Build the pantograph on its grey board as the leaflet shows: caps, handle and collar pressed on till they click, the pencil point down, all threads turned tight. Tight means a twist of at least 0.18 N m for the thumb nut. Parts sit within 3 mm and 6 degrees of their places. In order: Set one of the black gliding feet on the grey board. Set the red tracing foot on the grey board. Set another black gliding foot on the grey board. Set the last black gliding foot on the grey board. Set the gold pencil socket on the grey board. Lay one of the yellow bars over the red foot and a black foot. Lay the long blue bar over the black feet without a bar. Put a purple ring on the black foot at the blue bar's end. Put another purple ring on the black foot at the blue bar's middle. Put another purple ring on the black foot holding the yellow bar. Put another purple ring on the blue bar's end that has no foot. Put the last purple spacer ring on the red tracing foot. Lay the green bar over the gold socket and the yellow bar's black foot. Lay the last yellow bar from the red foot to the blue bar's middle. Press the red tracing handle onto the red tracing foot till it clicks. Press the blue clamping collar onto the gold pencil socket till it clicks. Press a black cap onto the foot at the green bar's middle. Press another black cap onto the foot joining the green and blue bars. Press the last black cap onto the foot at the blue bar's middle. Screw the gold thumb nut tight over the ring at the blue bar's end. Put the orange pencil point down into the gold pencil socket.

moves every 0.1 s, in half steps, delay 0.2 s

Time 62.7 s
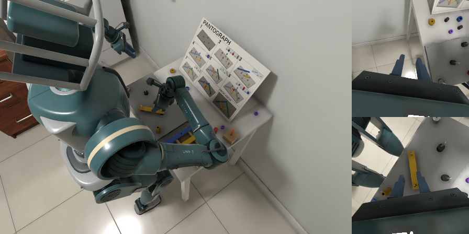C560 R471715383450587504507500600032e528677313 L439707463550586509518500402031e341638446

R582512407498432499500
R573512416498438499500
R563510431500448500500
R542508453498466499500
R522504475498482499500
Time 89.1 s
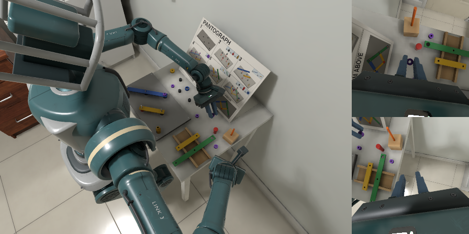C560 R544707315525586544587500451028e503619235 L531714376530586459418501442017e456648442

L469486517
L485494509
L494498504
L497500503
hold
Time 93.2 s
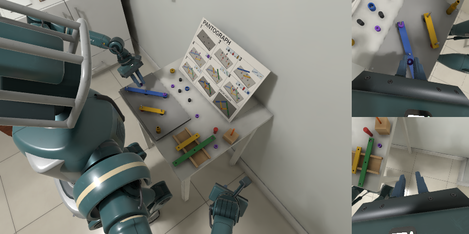C560 R543707291525586544587500450028e501619211 L451715419538586467435500424017e360639438

hold
hold
L509502493
L517502486
L521504483
L521506483
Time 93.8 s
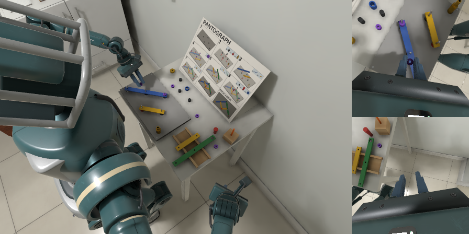C560 R543707292525586544587500450028e501619211 L452715418539586468436500423017e361639438

L516506487
L509506493e517498507
L505506498e511496505
L502504501
hold
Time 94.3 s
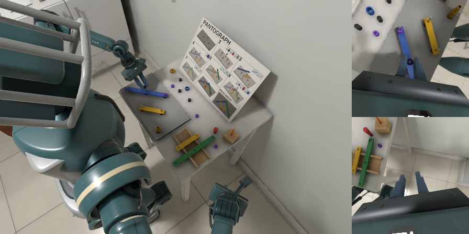C560 R543707292525586544587500451028e501618211 L456717415539586468436500423017e366639441

hold
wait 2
L498502499
L498504499
L500506500
L500508500
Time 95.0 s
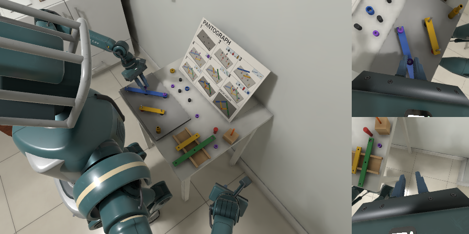C560 R543707292525586544587500451028e501619211 L456718415539586468436500423017e366640441

L500510500
L500512500
L500512500
L500510500
L500510500
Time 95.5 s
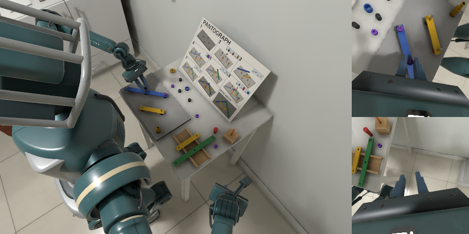C560 R543707292525586544587500450028e501619211 L456720415539586468436500423017e367640441

L500512500
L500512500
L500510500
L500506500
hold
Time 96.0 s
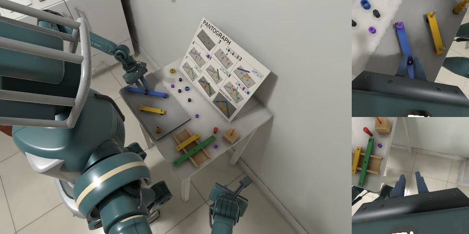C560 R543707292525586544587500450028e501619211 L456723414539586468436500423017e368641441

hold
L499502502500500500515
hold
L500500500
hold
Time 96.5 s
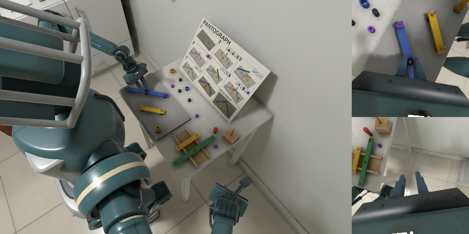C560 R543707292525586544587500450028e501619211 L456724415539586468436500423027e368641441

L502496501
L501474498
L505450493
L526452474500504500500
L556470452499506502500
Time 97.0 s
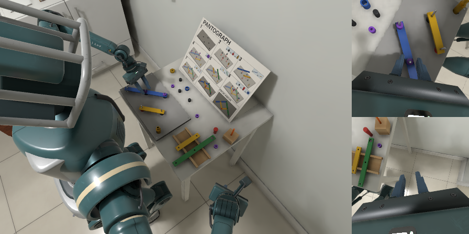C560 R543707292525586544587500451028e501619211 L456720414539586468436500423032e367640441

L579488434499506502500e598502530
L593500421500508500500e628500527
L597506418501508498500e637504516
L598506416501508498500
L596506415498508499500
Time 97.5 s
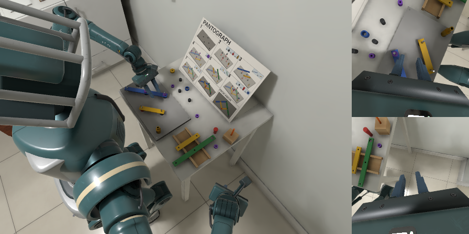C560 R543707292525586544587500450028e501619211 L475715398536587465431500428032e395640447

L595506417498508499500
L594504419501508498500e625510463
L596504415501510498500
L598506416500510500500
L594508419500508500500
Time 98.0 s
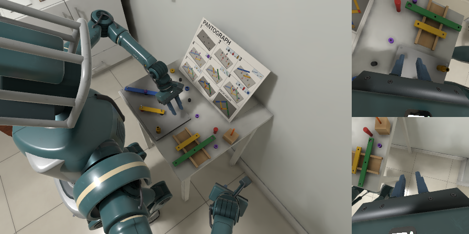C560 R543707292525586544587500450028e501619211 L501716375533587462425500433032e431644438

L594506419501508498500
L594506419498508499500
L587504424498508499500
L575504437500506500500
L553504458501504498500
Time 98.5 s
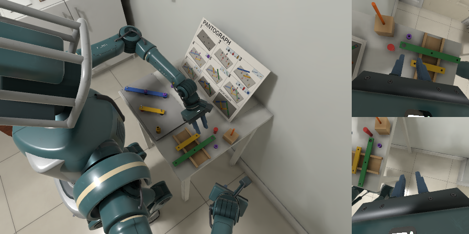C560 R543707291525586544587500450028e501619211 L527718351529586459420499440032e456651417

L529502478
L515502491
L506502496
L503500499500502500500
hold
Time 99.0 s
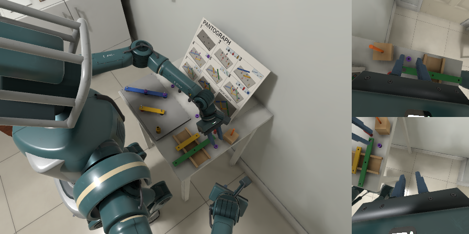C560 R543707292525586544587500450028e501619211 L538719342529586459418500442032e462653407

L499500502500500500500
hold
L502504501
L503520499
L502538496
